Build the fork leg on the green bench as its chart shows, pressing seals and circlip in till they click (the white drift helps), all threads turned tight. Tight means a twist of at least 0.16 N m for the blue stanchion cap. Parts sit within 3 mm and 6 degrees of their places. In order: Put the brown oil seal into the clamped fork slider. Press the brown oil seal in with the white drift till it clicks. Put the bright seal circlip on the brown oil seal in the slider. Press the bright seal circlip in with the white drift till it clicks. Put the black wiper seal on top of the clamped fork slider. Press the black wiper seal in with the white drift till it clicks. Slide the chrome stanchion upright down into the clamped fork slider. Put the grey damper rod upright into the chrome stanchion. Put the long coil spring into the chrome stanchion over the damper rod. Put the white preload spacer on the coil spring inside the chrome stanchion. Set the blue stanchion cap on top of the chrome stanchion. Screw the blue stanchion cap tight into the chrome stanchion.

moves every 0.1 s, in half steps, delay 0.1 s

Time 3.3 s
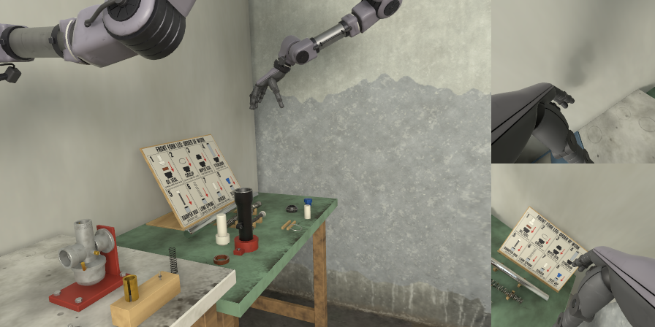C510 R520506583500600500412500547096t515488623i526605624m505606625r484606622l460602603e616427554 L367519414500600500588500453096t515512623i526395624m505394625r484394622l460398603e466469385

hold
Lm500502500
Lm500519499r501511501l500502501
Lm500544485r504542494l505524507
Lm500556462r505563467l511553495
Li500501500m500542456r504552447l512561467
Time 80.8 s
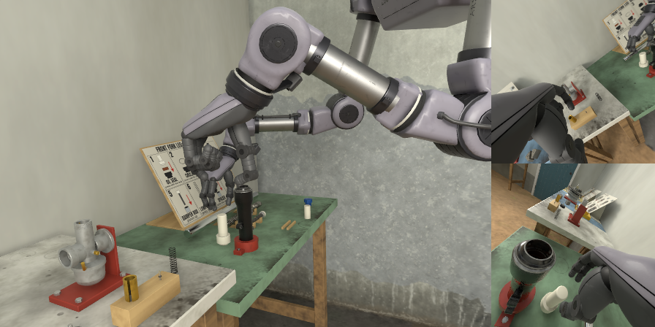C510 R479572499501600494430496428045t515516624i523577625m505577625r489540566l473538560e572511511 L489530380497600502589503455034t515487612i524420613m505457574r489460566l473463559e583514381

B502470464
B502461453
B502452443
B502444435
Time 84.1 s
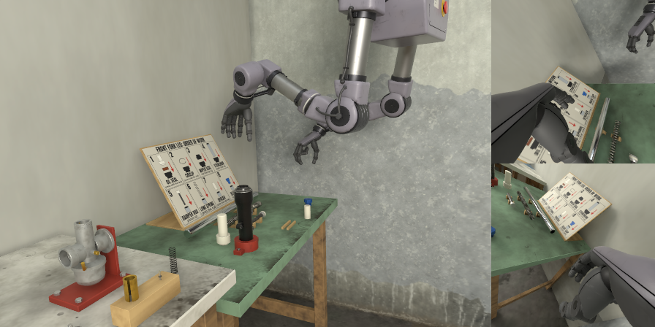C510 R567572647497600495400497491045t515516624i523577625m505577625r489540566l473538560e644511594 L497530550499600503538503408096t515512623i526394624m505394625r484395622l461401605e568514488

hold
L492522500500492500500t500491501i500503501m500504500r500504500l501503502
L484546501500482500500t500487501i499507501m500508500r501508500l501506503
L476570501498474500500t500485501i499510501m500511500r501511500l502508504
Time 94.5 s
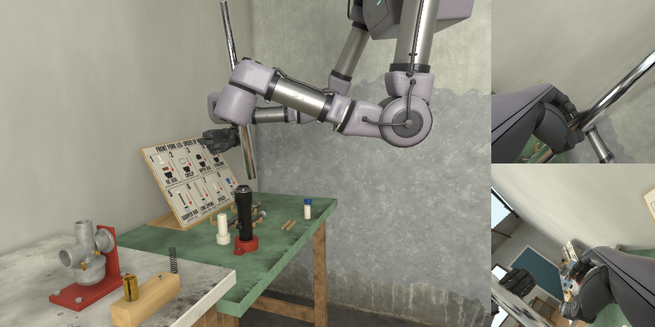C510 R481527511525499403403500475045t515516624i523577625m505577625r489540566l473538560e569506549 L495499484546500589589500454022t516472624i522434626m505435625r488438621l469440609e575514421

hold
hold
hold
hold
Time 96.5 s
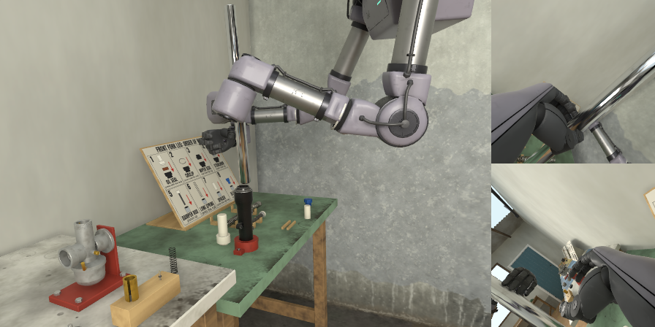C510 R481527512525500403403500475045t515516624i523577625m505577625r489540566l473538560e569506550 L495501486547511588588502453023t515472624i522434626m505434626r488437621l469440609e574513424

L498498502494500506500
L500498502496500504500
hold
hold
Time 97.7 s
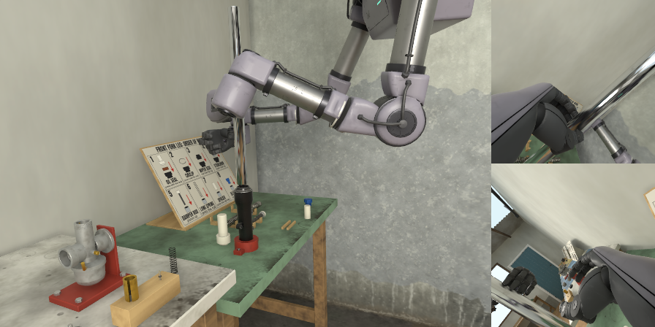C510 R481527512525500403403500475045t515516624i523577625m505577625r489540566l473538560e569506550 L495501486547515587588503453023t515472624i522434626m505434626r488437621l469440609e574513426

hold
hold
L500502498
L502506496
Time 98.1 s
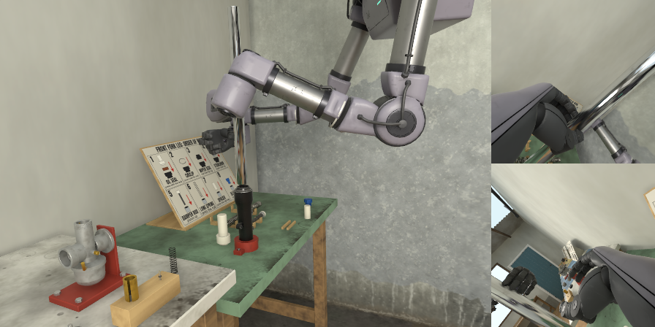C510 R481526512525500403403500475045t515516624i523577625m505577625r489540566l473538560e569506550 L495501486547515587588503453023t515472624i522434626m505434626r488437621l469440609e574513426

L502508496
L500506500m500519491r500504499
L498506500
L498508500
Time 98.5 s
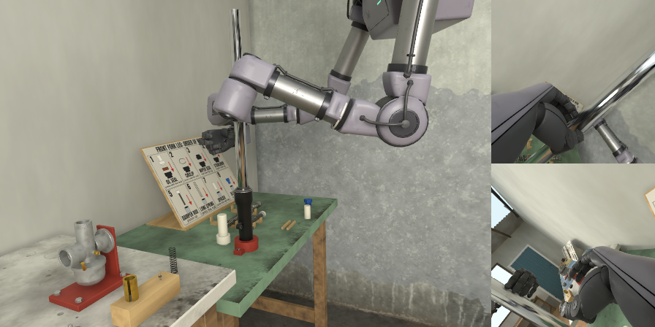C510 R481526512525500403403500475045t515516624i523577625m505577625r489540566l473538560e569506550 L495503486547515587588503453023t515472624i522434626m505434626r488437621l469440609e574513425

L498508498
L498508498
L498508498502500498500
L498508498
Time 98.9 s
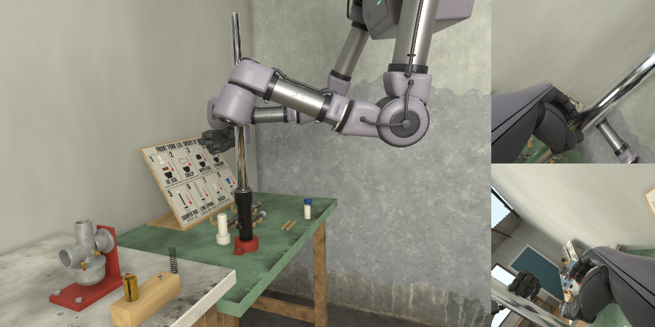C510 R481526512525500403403500475045t515516624i523577625m505577625r489540566l473538560e569506550 L495506486547514587588503453023t515472624i522434626m505434626r488437621l469440609e575514424

L496508500500504500500
L496508500500510500500
L496512500500512500500
L498510500500512500500
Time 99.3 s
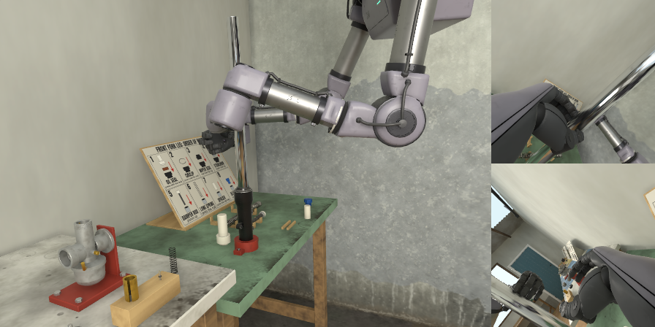C510 R481527512525500403403500475045t515516624i523577625m505577625r489540566l473538560e569506550 L495508485551514585585503448023t515472624i522434626m505434626r488437621l469440609e572513423

L496506502500514500500
L496506502500514500500
L496506502500514500500
L496508502500514500500
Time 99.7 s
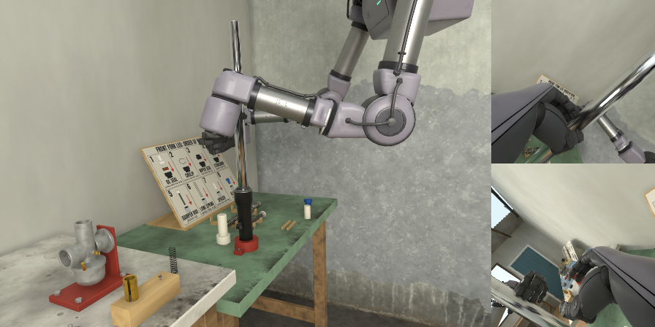C510 R481527512525500403403500475045t515516624i523577625m505577625r489540566l473538560e569506550 L495511486561514578579503438023t515472624i522434626m505434626r488437621l469440609e566512422

L496508502500514500500
L496508502500512500500
L496502500500508500500
L498498500
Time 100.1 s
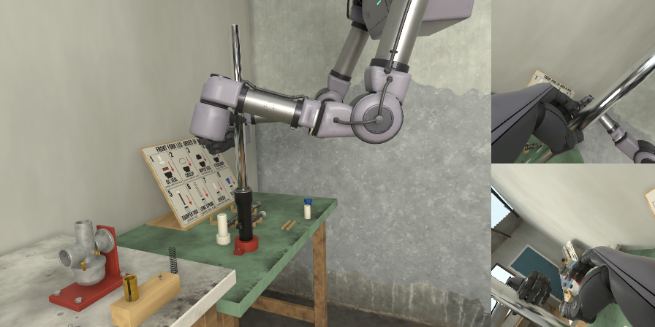C510 R481526512525500403403500475045t515516624i523577625m505577625r489540566l473538560e569506550 L494513486566514574574503433023t515472624i522434626m505434626r488437621l469440609e561511423

hold
hold
R506482494 L500516500
R515464487 L500538500
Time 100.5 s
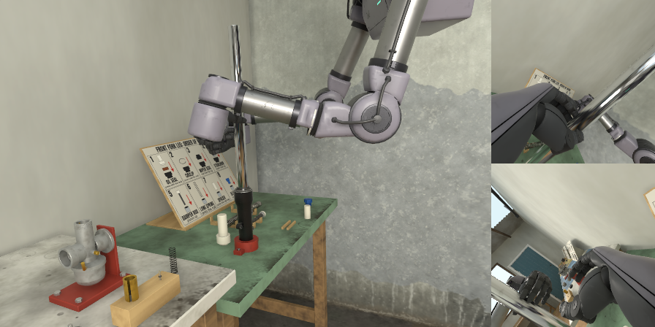C510 R481525512525500403403500475045t515516624i523577625m505577625r489540566l473538560e570507549 L494514486566514574574503433023t515472624i522434626m505434626r488437621l469440609e561511423

R525450479 L500556500
R527444476 L498562500
R527438476 L498566500
R528440472 L498566500
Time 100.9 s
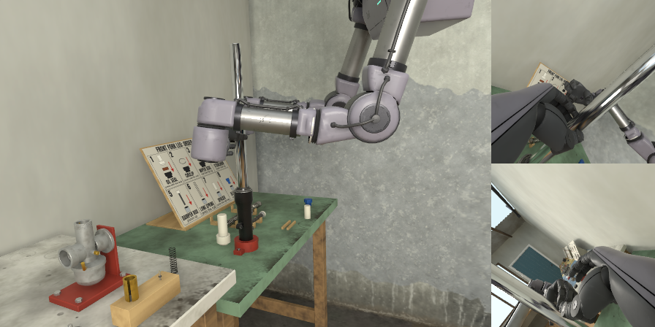C510 R487514507524500403403500476045t515516624i523577625m505577625r489540566l473538560e579510548 L494527486566513574574503433023t515472624i522434626m505434626r488437621l469440609e560511423

R528450462500500500500 L500558500
R529460450 L498548500
R525478443 L498524498
R520490439
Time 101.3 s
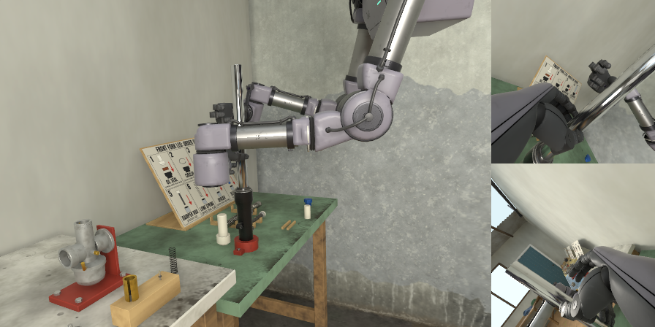C510 R493505497524500403403500476045t515516624i523577625m505577625r489540566l473538560e586513540 L494538486566513574574503433023t515472624i522434626m505434626r488437621l469440609e557510423

R515498449
R512500463
R505500482
hold
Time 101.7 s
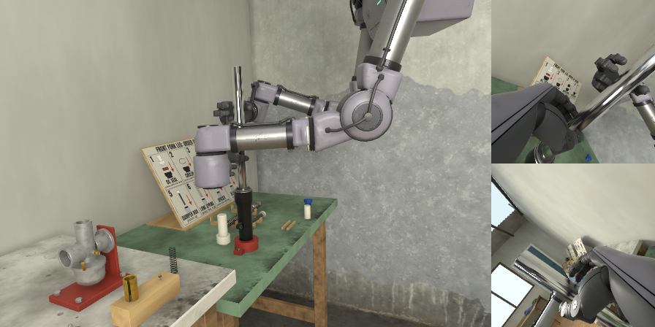C510 R496505489524500403403500476045t515516624i523577625m505577625r489540566l473538560e588514530 L495538486566514574574503433023t515472624i522434626m505434626r488437621l469440609e557510423

hold
hold
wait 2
Rt500503500i500497500m500497500 Lt510453473m500519490r499503499
Rt500505500i500495500m500496500
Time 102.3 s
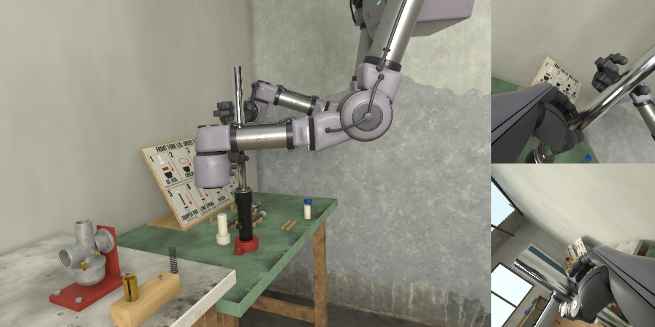C510 R495505489524500403403500476045t515517624i523577625m505576625r489540566l473538560e588514530 L495538486566514574574503433023t515472624i522434626m505434626r488437621l469440609e557510423

Rm500496500
Rt500504500i500495500m500496500
Rt500503500i500495500m500496500
Rt500503500m500496500
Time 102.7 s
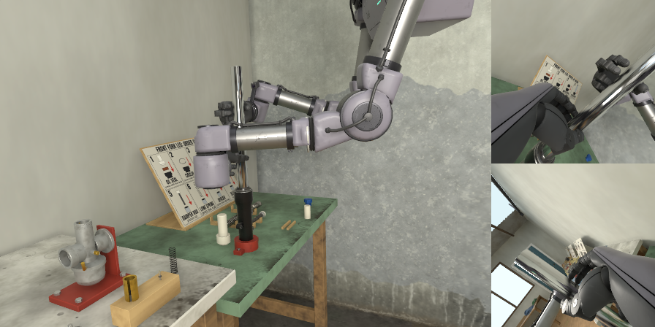C510 R495505489524500403403500476034t515522624i523570625m505571625r489540566l473538560e588514530 L495538486566514574574503433023t516472624i522434626m505434625r488437621l469440609e557510423

Rt500503500i500495500m500496500
Rt500503500i500495500m500496500
Rt500504500m500496500
Rt500499500i500501500m500496500
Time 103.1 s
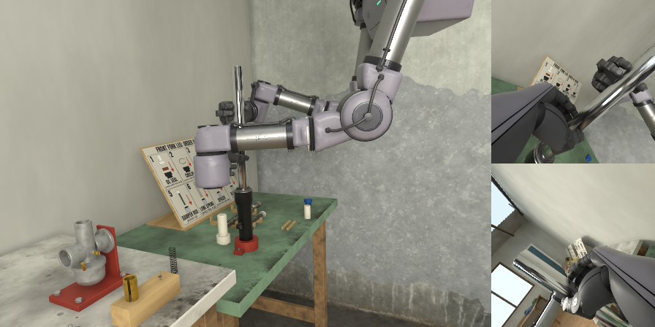C510 R495505489524500403403500476027t515524624i522566626m505566625r489540566l473538560e588514530 L495538486566514574574503433023t516472624i522435626m505434625r488437621l469440609e557510423

Rt501510498i500494499m500496499r500500499
Rt503533488i499483494m500486494r500500497l500500498
Rt507550473i498473488m500476487
Rt508553467i498470486m500473485r500500497l500500497
Rt509553466i497469485m500472484r500500497
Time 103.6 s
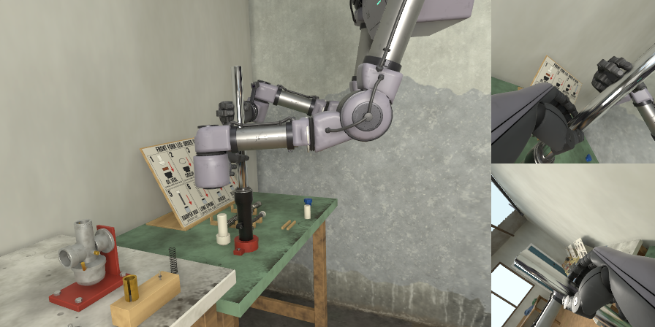C510 R495505489524500403403500476022t514528624i522565625m505565625r489540563l473538558e588514530 L495538486566514574574503433023t516472624i522434626m505434625r488437621l469440609e557510423

Rt509553467l500500498
Ri497468485r500500497l500500498
Rr500500497l500500498 Lt508453473r499502500
hold
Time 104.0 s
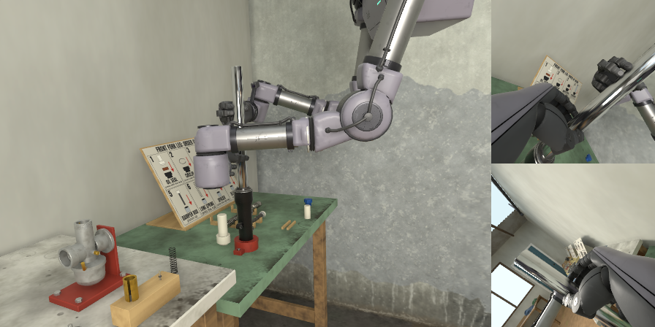C510 R495505489524500403403500476022t514528624i522565625m505565625r489540560l473538555e588514530 L495538486566514574574503433023t516472624i522434626m505434625r488437621l469440609e557510423

Rt509553466r500501497l500501498 L498498500t504473491i499517495m500510496r500501500
Lt501500500i500501500m500501500r500501500
Lt501501500i500499500m500499500r500500499l500499500
Rt510553466r500501499l500501498 Lr500499500
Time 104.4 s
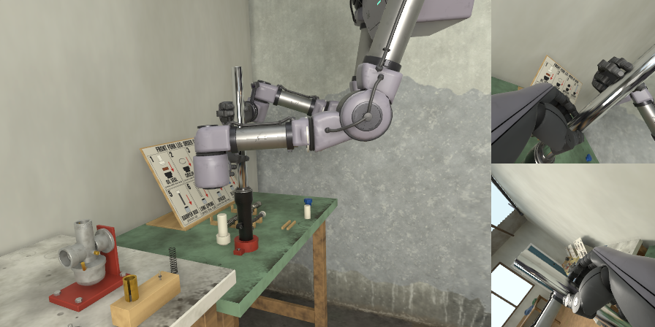C510 R495506489525500403403501476022t513528624i522565625m505565625r488541557l473538553e588514530 L494537486566514574574503433026t515475624i522433626m505433626r488437621l469440609e557510423

Lt501499500i500499500m500499500r500498500l500498500
Lt500500499i500499500m500499500r500498500l500498500
Lt500503499i500495499m500495499r500495500l499495500
Lt500507499i501492499m500492499r499491500l498490500
Lt500509500i501490500m500490500r499488501l498488500
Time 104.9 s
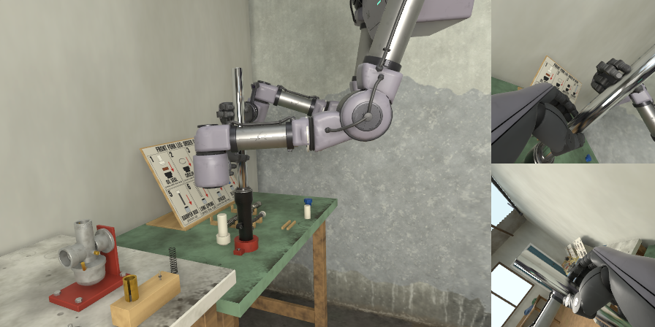C510 R495506489524500403403501476022t513528624i522565625m505565625r488542556l472539551e588514530 L494537486566514574574503433032t515476624i523430625m505430625r487433621l468436609e557510423

Ll497488500
Lt500503501i500498500m500497500
Lr500499500
L492500492m500501500
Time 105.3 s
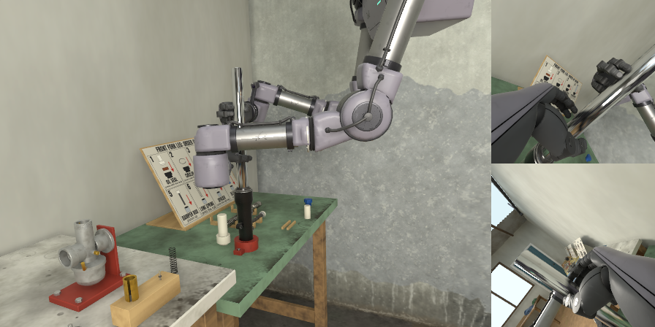C510 R495506489524500403403501476022t513528624i522565625m505565625r488542556l472539551e588514530 L494537486566514574574503433047t515484624i523422625m505422625r486422622l466423609e557510423

L479496479
R498506498 L462490462
R498526498 L451484449
R500548500t512553466r500501499l500501499 L447482443
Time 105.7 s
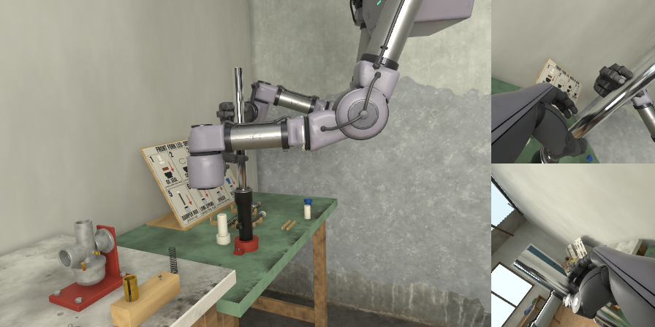C510 R495507489524500403403501476022t513528624i522565625m505565625r488542556l472539551e588514530 L489536480566514574574503433046t515484624i523423625m505423625r486422622l466422609e550507418

R500566500 L449478443
R500576500 L455476449
R500580500 L464478460
R500580500 L475484475
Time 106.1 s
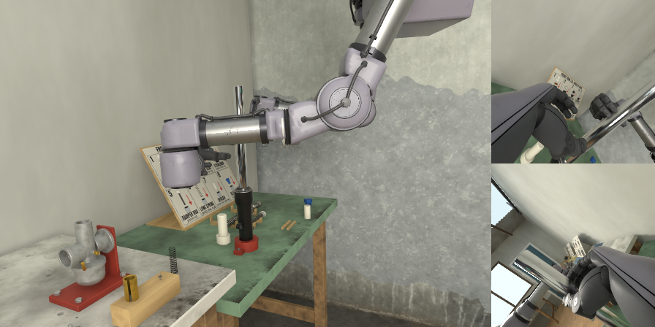C510 R495521489524500403403500476022t514528624i522565625m505565625r488543555l472540550e587513531 L479532469566514574574503433046t515484624i523423625m505423625r486422622l466422609e541503411

R500578500 L489492487
R500568500
R502552500
R500534498
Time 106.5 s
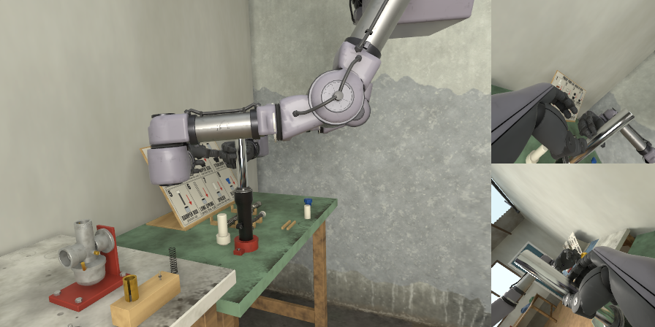C510 R495537489524500403403500476022t514528624i522565625m505565625r488543555l472540550e583513532 L477530466566514574574503433046t515484624i523423625m505423625r486422622l466422609e540502410

R500524498
R500518498
R500516498
R500516498
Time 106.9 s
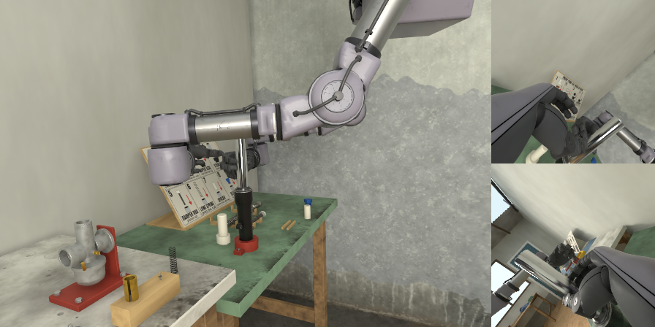C510 R495543489524500403403500476022t514528624i522565625m505565625r488543555l472540550e581512533 L477530466566514574574503433046t515484624i523423625m505423625r486422622l466422609e540502410

R500516498
R500510498
hold
R502506498 L500500500
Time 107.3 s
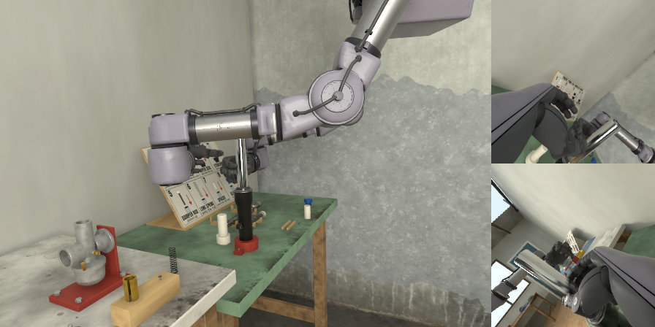C510 R495545489525500403403499475022t515528624i522565625m505565625r488543555l472540550e580512533 L477530466566514574574503433046t515484624i523423625m505423625r486422622l466422609e540502411

hold
hold
R500500498500500500500
hold
hold
hold
R500500500500500500500
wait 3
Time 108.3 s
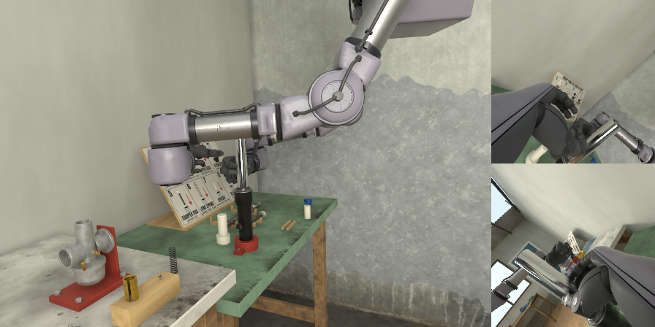C510 R495545489525500403403499475023t515527624i522565625m505565625r488543555l472540550e579512533 L477530466566514574574503433046t515484624i523423625m505423625r486422622l466422609e540502411

Rt506541480i498477491m500480490
Rt502513497i499493498m500494498
Rt500499500i500501500m500500501
R500500498m500501500
Ri500501500
Rt500500499m500501499
Rt500498500i500503500m500503500
